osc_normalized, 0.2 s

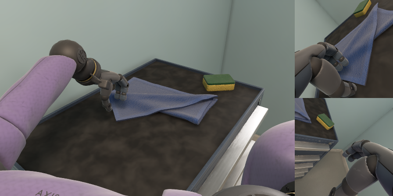R 372 -132 162, 0 0 -100, 100 0 0, 83, tips 17 -11 104, 26 92 107, 7 92 107. L 546 391 61, 7 -5 -100, -82 57 -8, 40, tips 17 -13 106, 26 -68 107, 7 -68 107. Camera -2 353 407, 84 -8 -53, -11 -99 -2

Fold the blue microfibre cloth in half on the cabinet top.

[0.000, 0.000, 0.000, 0.000, 0.000, 0.000, -1.00, 0.000, 0.000, 0.000, 0.000, 0.000, 0.000, 0.000, 0.000, 0.000, 0.023, -0.047, -0.115, 0.000, 0.000, 0.000, 0.03, 0.000, 0.000, 0.000, 0.000, 0.000, 0.000, 0.000, 0.000, 0.000]
